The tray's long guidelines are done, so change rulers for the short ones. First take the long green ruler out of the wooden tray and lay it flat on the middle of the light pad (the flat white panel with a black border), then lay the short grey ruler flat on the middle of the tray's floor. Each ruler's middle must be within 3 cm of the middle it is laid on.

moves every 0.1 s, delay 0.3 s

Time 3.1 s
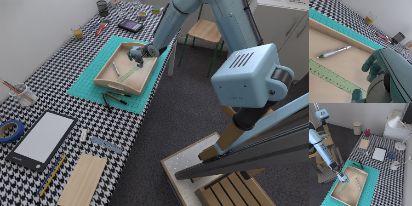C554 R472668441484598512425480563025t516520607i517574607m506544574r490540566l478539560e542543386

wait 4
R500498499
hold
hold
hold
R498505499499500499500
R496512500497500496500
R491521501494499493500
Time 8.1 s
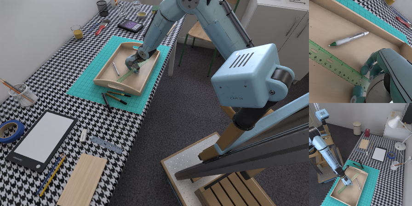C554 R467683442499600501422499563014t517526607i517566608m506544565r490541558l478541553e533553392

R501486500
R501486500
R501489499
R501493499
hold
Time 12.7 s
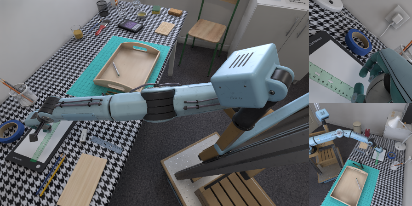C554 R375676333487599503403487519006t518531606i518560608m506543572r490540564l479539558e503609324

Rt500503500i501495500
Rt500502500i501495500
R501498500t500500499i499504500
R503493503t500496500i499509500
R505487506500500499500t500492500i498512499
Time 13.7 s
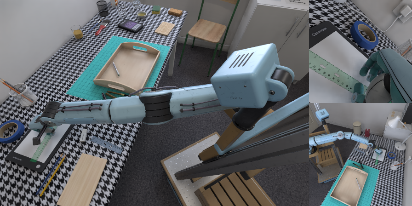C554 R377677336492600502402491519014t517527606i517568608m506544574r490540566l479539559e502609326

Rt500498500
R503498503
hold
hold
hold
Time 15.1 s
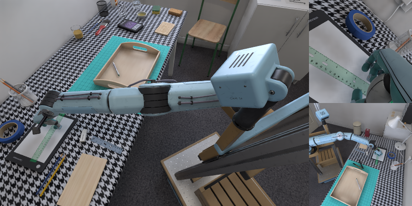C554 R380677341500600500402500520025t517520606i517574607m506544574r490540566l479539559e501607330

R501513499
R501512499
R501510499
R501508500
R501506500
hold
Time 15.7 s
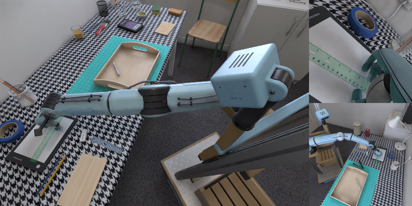C554 R380681341500600500402500520025t517520606i517574607m506544574r490540566l479539559e501610330

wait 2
Rt500503500i500497501
Rt500504500i500496501
Ri500496501
Rt500503501i500496501
Rt500503501i500496501
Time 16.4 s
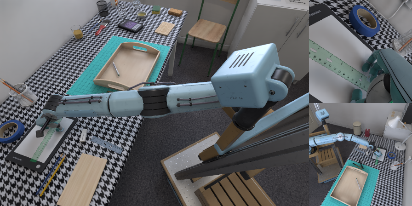C554 R379682341499600500402499520023t516521606i517573607m506544574r490540566l479539559e501610330

Rt501503500i501496500
Rt501503500i501495500
Rt501503500
Rt500499500i499500500
Rt500501499i500498499m500500499r500500499l500500499
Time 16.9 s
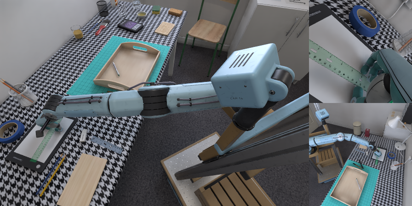C554 R380682341499600500402499520015t517526606i518566607m506544574r490540566l479539559e501610330

Rt500502499i500497499m500500497r500500497l500500497
Rt500503499
Ri500496499m500500497r500500497l501500497
Rm500500497r500500497l501501497
hold
Ri501496499m500500497r500500497l500501498
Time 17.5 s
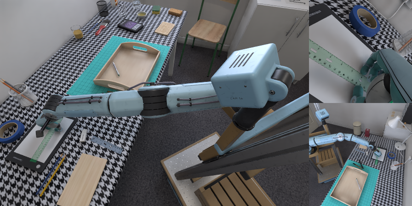C554 R380682341499600500402499520014t517526606i517566607m506544571r490540563l479539556e501610330

hold
Rm500500497r500501498l500501499
hold
R501499500
R501496500m500501499r499501499l500501499
R501492500
R501488500
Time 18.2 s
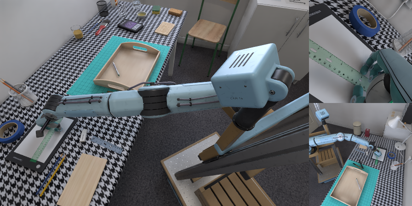C554 R380682341499600500402499520014t517526606i518566607m506544566r490541559l479541553e501610330

R501485500
R501484500
R501486500
hold
hold
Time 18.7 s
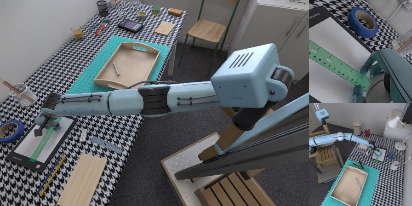C554 R380679341500600500402500520014t517527606i518566608m506545565r490542558l478542552e501609330

hold
hold
R497495493
R494493486
R491496480501499504500
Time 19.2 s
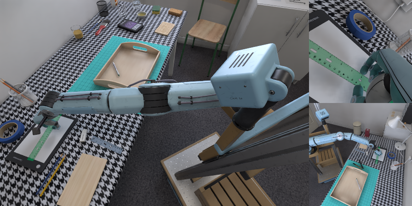C554 R380677341500600500402500520014t517527606i518566608m506545565r490542558l478542552e501607330

R492502479501499507500
R494509483501499507500
R497514489
R498515495
R500513498
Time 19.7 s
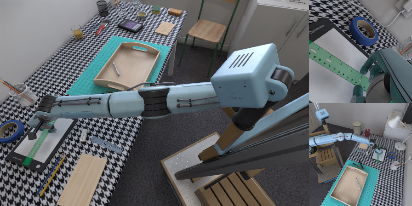C554 R376677335495600501402495519014t517527606i518566608m506545565r490542558l478542552e501611329

R500508499
hold
hold
hold
hold
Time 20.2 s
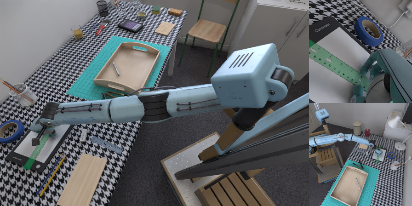C554 R376682333493600501402493519014t517527606i518567608m506545565r490542558l478542552e501614328

R501499500t500501500
Ri500499500
R501498500t500499500i500501500
hold
Rt500498500i500501500
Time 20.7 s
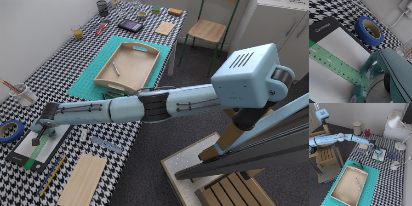C554 R376682333493600501402493519014t517527606i518567608m506545565r490542558l478542552e501614328

R501495500t500498500i500502500
R501485500t500496501i500504500
R502473500500499501500t499495501i499505500m500499503r500500502l500499502
R506458499501499507500t499496500m500499505
R512449498502500513500m500500506r501497504l501498503e523441467
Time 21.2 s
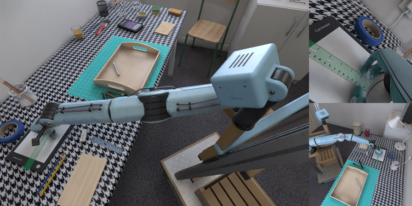C554 R376680333493600501402493519019t517523606i518570608m506545565r490542558l478542552e501614328

R520449496503500519500m500500506r500498504l500499502
R527456497504500523500
R533466499505500525500r500500502l500500502
R538475498506498525500m500500501r500500502
R541481496505496525500r500500502
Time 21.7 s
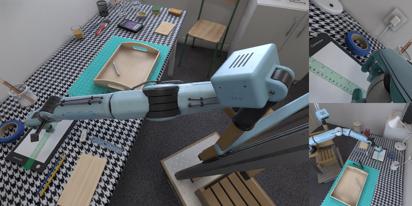C554 R379665333477597503404476518023t516520606i517573608m506544573r490540563l478540556e509593319

R541483494505492525500l500500502
R540485492503488524500r500501501
R537487491502484523500e506474540
R536491494500481521500l501500501
R535494495499479519500
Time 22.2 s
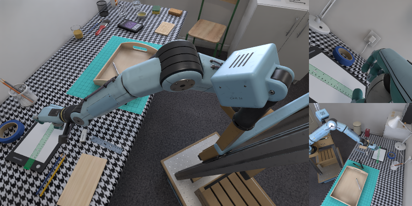C554 R393656332444582507418443508023t516520606i517573608m506544574r490540566l478540559e517568331

R536496497497477515500
R537498498497475511500
R537499499497474506500
R537499500498473501500
R536499500500473496500
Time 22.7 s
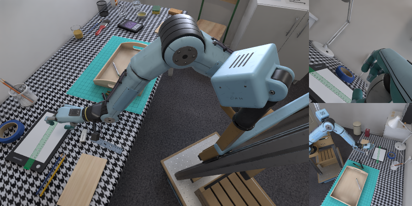C554 R405654330428569491432427490023t516520606i517573608m506544574r490540566l479540559e518563344

R534500501502474491500e509487527
R531501500504476488500
R528501500506477486500
R526503501508479484500
R525504501509479484500
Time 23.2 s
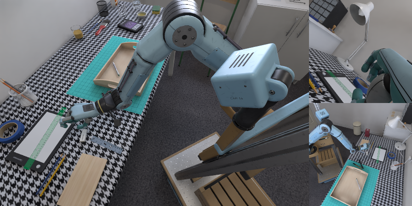C554 R420654327440572466437431465023t516520606i517573608m506544574r490540566l479540559e520558355

R525505501511480485500
R525506500512479486500
R526507500513479488500
R525509499514479488500
R526513498515480489500
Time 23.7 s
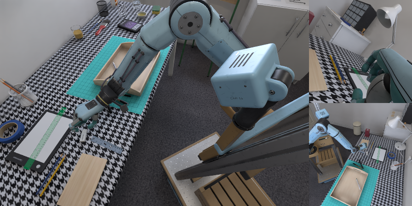C554 R430656326463585462438447442023t516520606i517573608m506544574r490540566l479540559e524554360

R525517496516480490500
R525524496517482491500e496504480
R523531495517483492500
R518534497514487494500
R512532497
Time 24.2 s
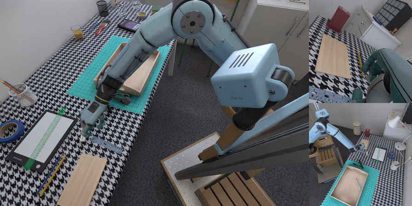C554 R440662325485595473450469419023t516520606i517573608m506544574r490540566l479540559e524553357

R507522499505496498500
R504512499
R502504499501499500500
hold
hold
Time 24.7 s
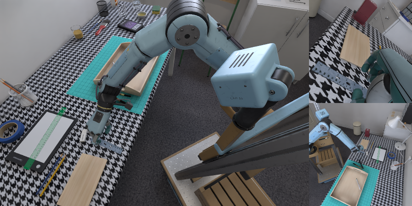C554 R445673325493598484459482411023t516520606i517573608m506544574r490540566l479540559e521557352

hold
R501505497504500499500
R502512495507500497500
R502518491511499496500
R503522490513499495500
R503521491511499496500
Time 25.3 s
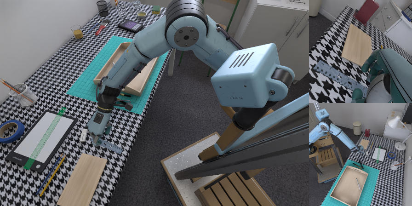C554 R445674324494599486459485410023t516520606i517573608m506544574r490540566l479540559e521558351

R502519494
R501516498504500499500
R501514499
R501509499
hold
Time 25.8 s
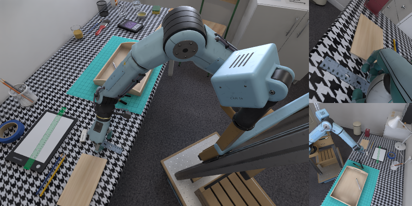C554 R446683322499600498459498409023t516520606i517573608m506544574r490540566l479540559e518562344

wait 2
Rt501503500i500497500
Rt501505500i500496500
Ri500496501
Ri501496501
Rt500503501i500496501
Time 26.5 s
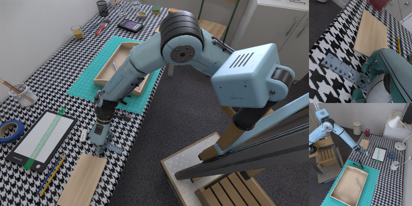C554 R446685322499600499460499409020t517522606i517570607m506544574r490540566l479540559e518563344

Ri500496501
Rt500503500i500496500
Rt501503500i501495500
Ri500498500
Rt500501499
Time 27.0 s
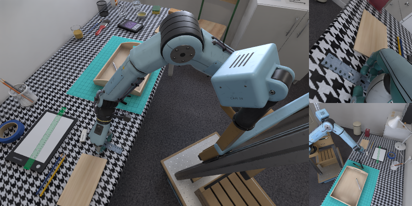C554 R446685322499600499460499409014t517526606i517565607m506544574r490540566l479540559e518563344

Rt500503499i500497499m500500497r500500497l500500497
hold
Rt501504499i501495499m500500497r500500497
Rm500500497r500500497l500500498
hold
Rm500500497r500500497l501501498
hold
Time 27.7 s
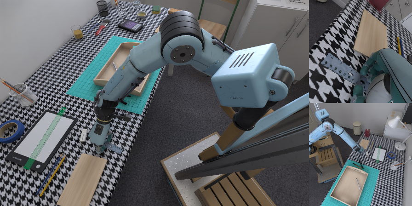C554 R446685322499600499460499409012t517527607i518565608m506544571r490540563l479540556e518563344

Rt500503498m500500497r500501498l500501498
hold
R502500500
R502496500m500501499r500501499l500500499
R502492500
R501489500
R501486500
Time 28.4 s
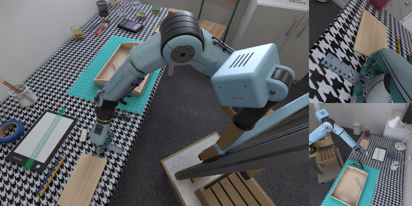C554 R446684322499600499460499409012t517527607i518565608m506544565r490541559l478541553e518563344

R501485500
R501487500
hold
hold
hold
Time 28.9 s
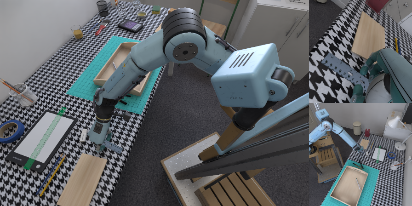C554 R446680322499600499460499409013t518528606i518565609m506545565r490542558l478541552e520560343

hold
hold
R501488500
R501476501499500500500
R502459507495500502500
R503449514490501504500
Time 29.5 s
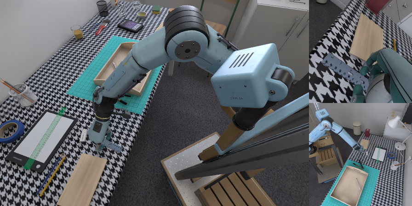C554 R446679322499600499459499409013t518528606i518565609m506545565r490542558l478541552e520560343

R504448524484502507500
R506453531480503509500
R507462538478504510500
R508469542477505511500
R508475546477507511500
